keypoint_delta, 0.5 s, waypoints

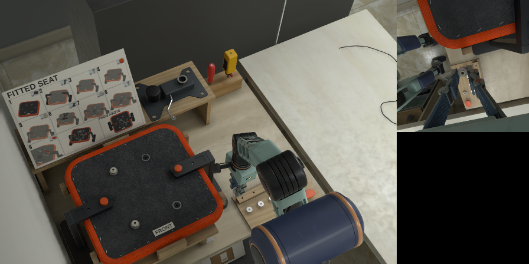R 176 1598 801, 1 100 0, -46 0 89, 21. Base. Camera 1865, 3 84 54, 100 -3 0

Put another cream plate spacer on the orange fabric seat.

R342474465494499506502499491 B500500500
